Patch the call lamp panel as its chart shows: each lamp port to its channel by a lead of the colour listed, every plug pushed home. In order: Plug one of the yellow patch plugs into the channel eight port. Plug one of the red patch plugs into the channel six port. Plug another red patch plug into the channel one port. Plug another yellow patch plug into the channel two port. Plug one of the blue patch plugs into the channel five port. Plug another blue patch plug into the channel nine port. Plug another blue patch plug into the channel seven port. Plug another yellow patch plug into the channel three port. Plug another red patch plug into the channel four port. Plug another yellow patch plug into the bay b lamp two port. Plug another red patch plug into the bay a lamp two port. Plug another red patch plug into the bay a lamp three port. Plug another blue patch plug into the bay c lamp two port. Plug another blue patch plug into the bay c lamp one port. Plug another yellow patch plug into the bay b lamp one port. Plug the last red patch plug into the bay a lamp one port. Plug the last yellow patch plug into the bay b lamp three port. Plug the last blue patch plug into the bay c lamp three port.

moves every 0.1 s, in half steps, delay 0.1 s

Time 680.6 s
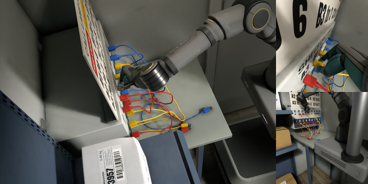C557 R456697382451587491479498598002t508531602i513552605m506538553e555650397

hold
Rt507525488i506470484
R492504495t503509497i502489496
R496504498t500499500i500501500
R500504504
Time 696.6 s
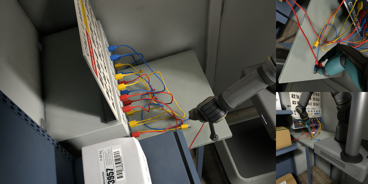C557 R524737365547586522414538535004t513527604i513551605m506538553e587642366

R461430490471426482500e491482545
R461430488471424486500e490486539
R459430489471424488500e490490531
R457432489471424492500e489494523
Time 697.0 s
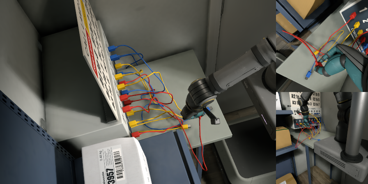C557 R517726363546584527413550493004t513527604i513551605m506538553e586638373

R457432489470424496500e487496519
R457432489470422502500e487498515
R457432489470422506500e485500511
R457434489471422510500e484502507
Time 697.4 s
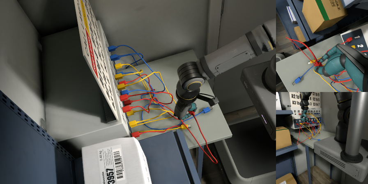C557 R511715361537588531426548452004t513527604i513551605m506538553e584637376

R457434489471424514500e482504501
R457436489469426518500e480504501
R455438489469426522500e476508498
R451446489470428526500e471514490
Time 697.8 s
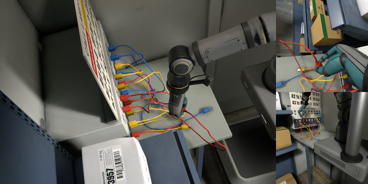C557 R504705359519594528451534420004t513527604i513551605m506538553e581638377

R447454489470428530500e465518486
R441464490470432534500e457524483
R437472490470434538500e451528483
R433480490471438540500e445534482
